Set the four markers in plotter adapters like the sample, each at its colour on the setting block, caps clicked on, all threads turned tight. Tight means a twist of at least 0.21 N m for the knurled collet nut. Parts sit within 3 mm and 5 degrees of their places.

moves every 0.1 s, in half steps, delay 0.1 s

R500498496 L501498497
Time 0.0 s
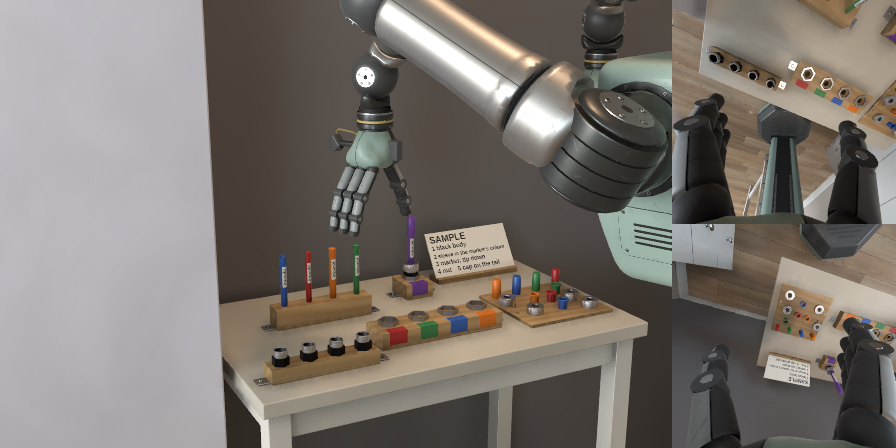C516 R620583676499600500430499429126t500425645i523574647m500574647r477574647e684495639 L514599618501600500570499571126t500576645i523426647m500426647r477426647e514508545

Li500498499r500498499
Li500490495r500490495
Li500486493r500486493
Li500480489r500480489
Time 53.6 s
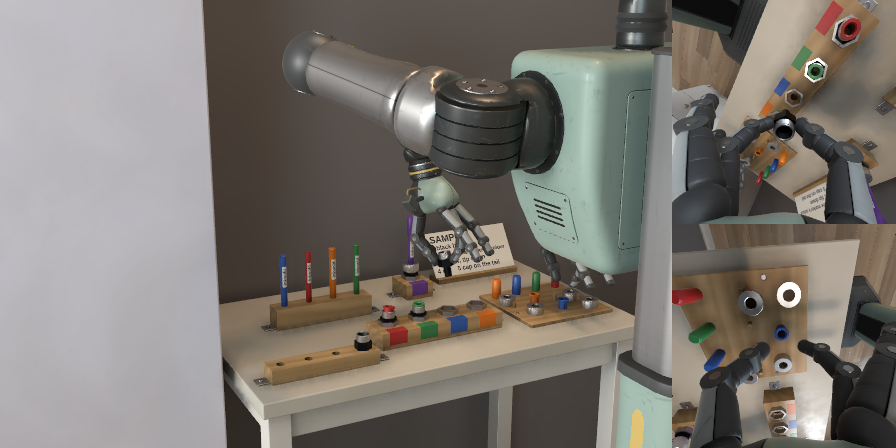C516 R606644666503600493542492409032t500474644i523602629m500524646r477603629e667535666 L546627648522596484421527556020t500521645i523421645m500483646r477421645e491534601

R501528497 L500528496
R499538498 L502542495503500501500
R499540498 L501548497
R501534497 L502548495503500501500
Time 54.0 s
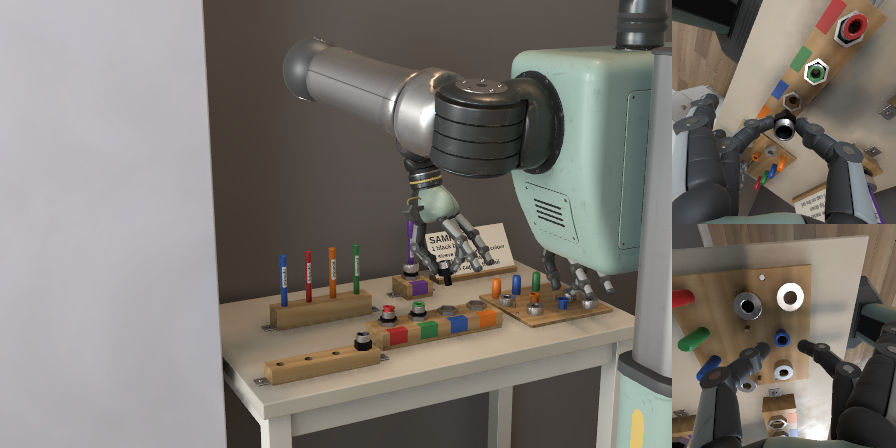C516 R606650666503600493542492409032t500474644i523602629m500524646r477603629e666539666 L546632648521597485421526556020t500521645i523421645m500483646r477421645e491538601

R501522497e488510502 L502542495501500504500
R499510498 L500532494
L500522496
L499514498502500499500
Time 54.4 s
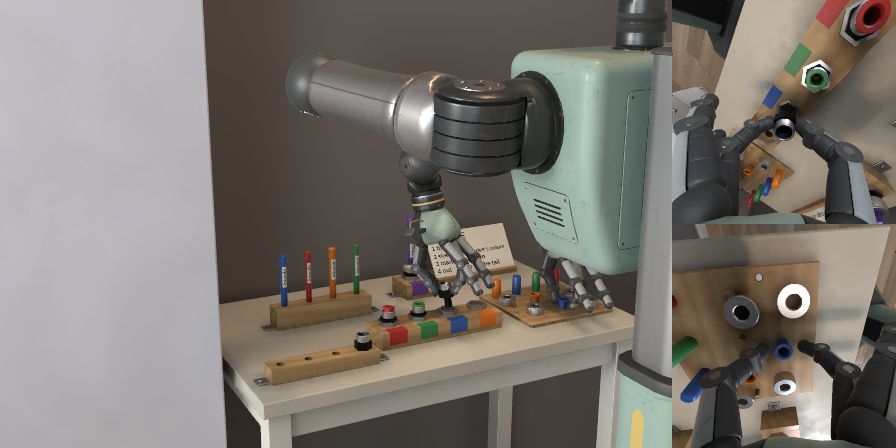C516 R606655666503600493542492409032t500474644i523602629m500524646r477603629e664541667 L547642648520597485421524556020t500521645i523421645m500483646r477421645e492543603

L499510498
L496504500
L496502501501500502500
L501504497508500510500e508490505
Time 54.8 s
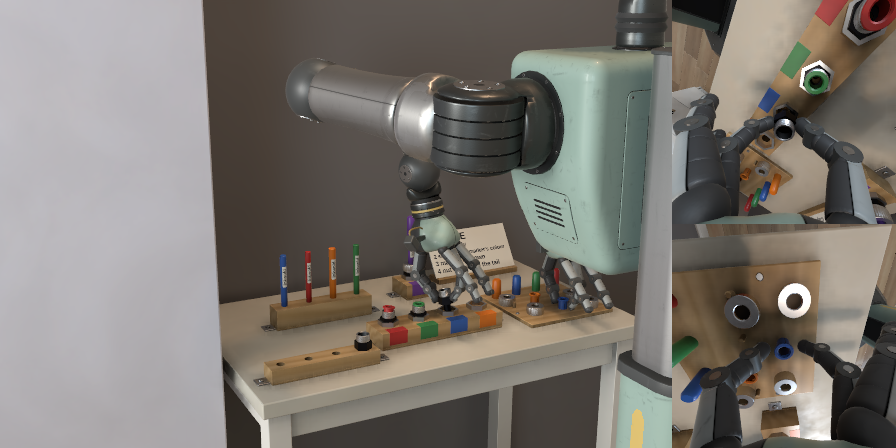C516 R606655666503600493542492409031t500475644i523602629m500524646r477603629e664541667 L546645648520597486421524556020t500521645i523421645m500483646r477421645e492545603

L508506493514500518500
L506502493510500513500
hold
hold
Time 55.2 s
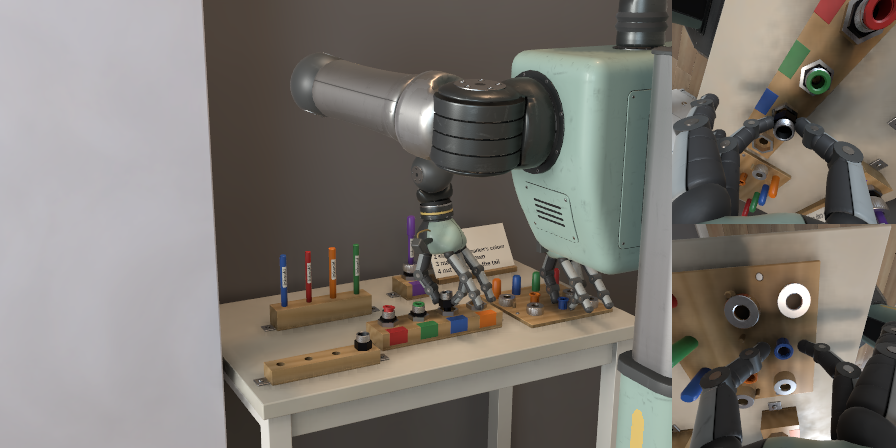C516 R606655666503600493542492409031t500475644i523602629m500524646r477603629e664541667 L547646647511599492419514557020t500521645i523421645m500482646r477421645e494543604

L502504495505500507500
L507506491510500513500
L506508493509500512500
L503508497
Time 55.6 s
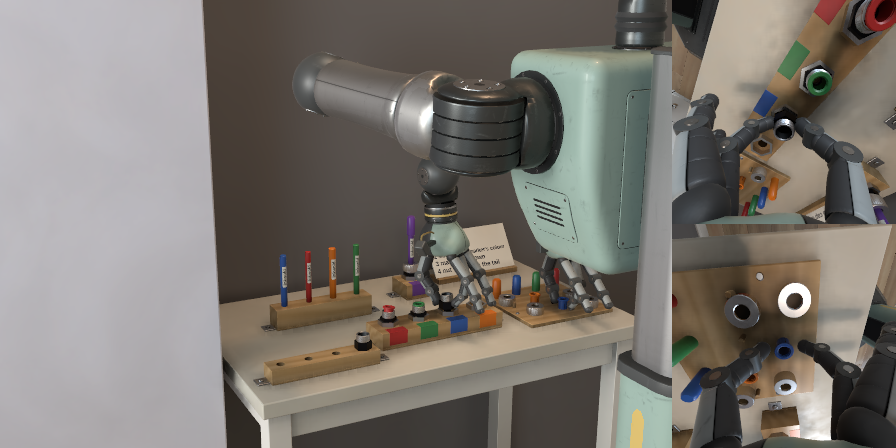C516 R606655666503600493542492409031t500475644i523602629m500524646r477603629e664541667 L547647647506600495419508558020t500521645i523421645m500482646r477421645e495543605

hold
hold
hold
hold
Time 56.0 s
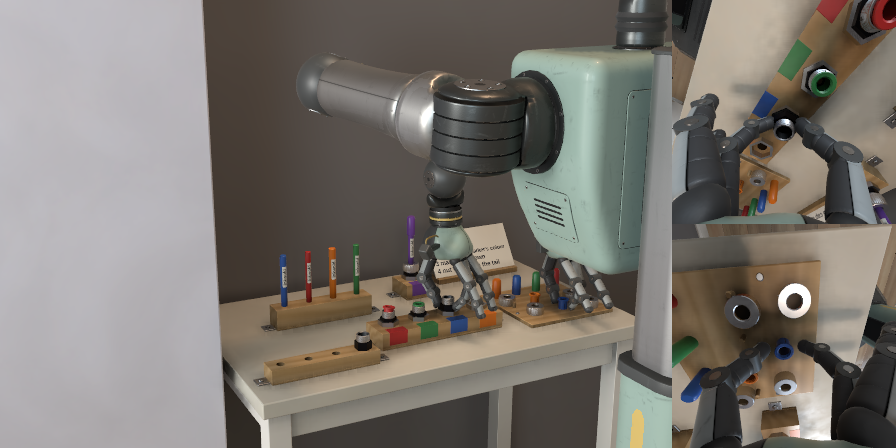C516 R606655666503600493542492409031t500475644i523602629m500524646r477603629e664541667 L548648647504600497418505558020t500521645i523421645m500482646r477421645e496543605

R501498497t500502500m500497500 Lt500495498m500507498
Rt500504500m500496500 Lt500499500m500501500
Rm500496500 Lt500501500m500499500
Rt500504500m500496500
Rt500504500m500496500 Lt500501500m500500499
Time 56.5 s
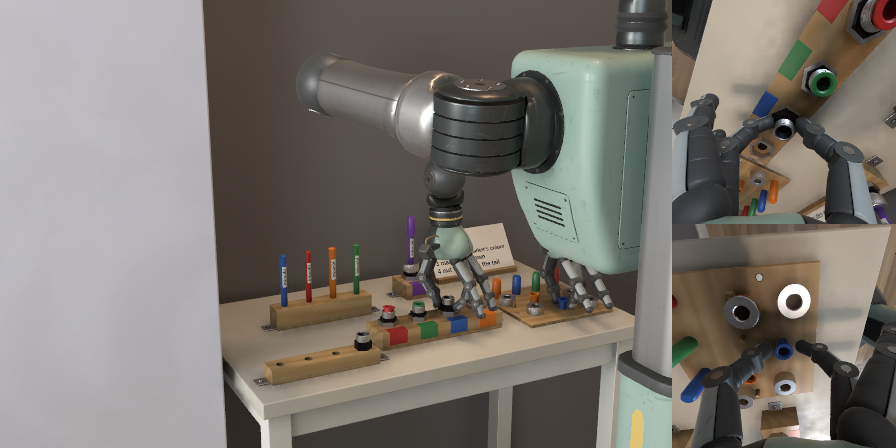C516 R606655666503600493542492409026t500477644i523602629m500521646r477603629e664541667 L548648647504600497418505558023t500522645i523421645m500481647r477421645e496543605

Rm500496500 Lt500501500m500499500
Rt500504500m500496500 Lt500505500i500498499m500495500r500498499
R501496497m500496500 Lt500507500i500488493m500493500r500488493
R501480497t500504500m500496500 L499488496t500505500i500486492r500486492
